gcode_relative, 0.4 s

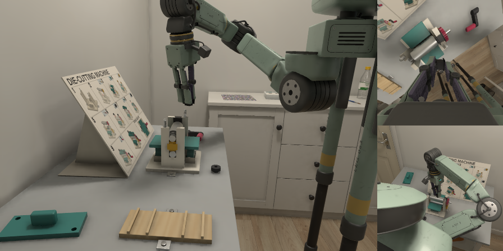R 551 32 986, -9 -17 -98, -44 -88 19, 21. Base. Camera 378 780 1118, 21 -94 -28, -97 -23 2

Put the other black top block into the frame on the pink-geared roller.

G91 G1 X16.4 Y56.8 Z1.0 A0.1 B0.2 C28.8 S11.3
